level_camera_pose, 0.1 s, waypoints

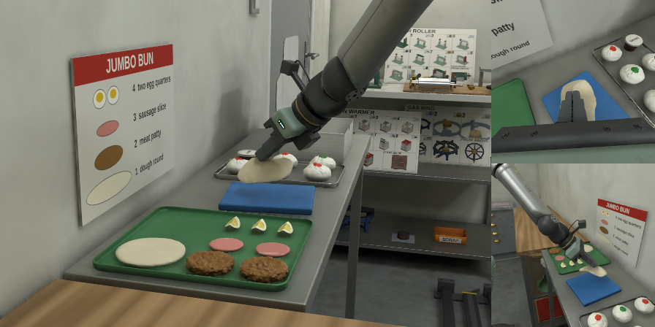R 37 262 1114, -57 68 46, 63 0 78, 0. Camera 359, 0 25 97, 100 -1 0
R509566528443568546563500578000

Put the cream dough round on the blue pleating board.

R512566531443568546562500578000
